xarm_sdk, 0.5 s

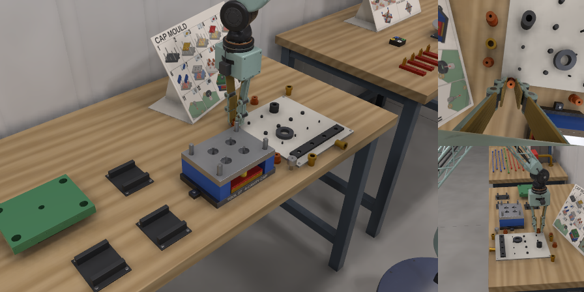R 355 -729 35, 0 0 -100, 0 100 0, 21. Camera 1166 99 780, -53 -60 -60, -75 66 0
arm.set_servo_cartesian([354.8, -728.8, 34.7, 180.0, 0.0, 180.0])
arm.set_gripper_position(102)

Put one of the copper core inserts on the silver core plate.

arm.set_servo_cartesian([361.0, -722.9, 87.4, 180.0, 0.0, 180.0])
arm.set_gripper_position(1)
